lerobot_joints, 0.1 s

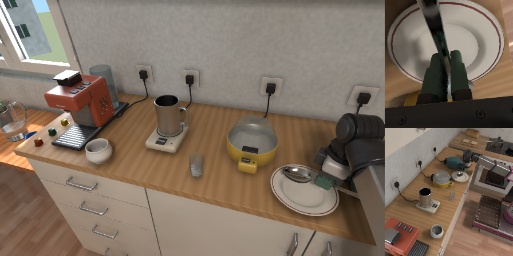R joints -13 107 147 153 6 -104 -58, 729 195 981, 3 10 -99, -95 31 1, 9. Camera 232 394 1479, 76 26 -60, 31 -95 -3
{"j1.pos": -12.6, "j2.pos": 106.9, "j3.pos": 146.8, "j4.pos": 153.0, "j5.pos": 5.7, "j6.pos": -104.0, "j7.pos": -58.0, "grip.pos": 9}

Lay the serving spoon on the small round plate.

{"j1.pos": -11.1, "j2.pos": 105.6, "j3.pos": 139.7, "j4.pos": 145.9, "j5.pos": 9.2, "j6.pos": -100.5, "j7.pos": -56.7, "grip.pos": 0}
